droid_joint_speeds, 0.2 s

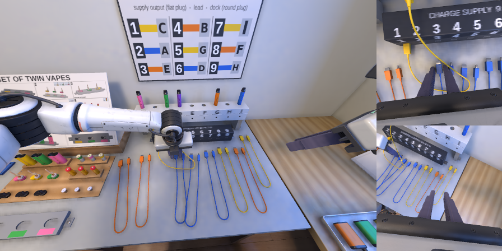R joints 135 97 -107 138 97 -87 24, 359 -326 221, 44 16 -88, 34 -94 0, 26. L joints 91 16 -106 97 -106 74 -91, 485 31 17, 25 2 -97, 7 -100 0, 24. Torso joints 323. Base. Head -4 42. Camera 153 -5 498, 74 -5 -67, -6 -100 0

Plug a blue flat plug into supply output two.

[0.00, 0.00, 0.00, 0.00, 0.00, 0.00, 0.00, 0.79, -0.01, 0.00, -0.01, -0.01, -0.01, -0.01, 0.00, 1.00, 0.000, 0.000, 0.000, 0.00, 0.00, 0.00]
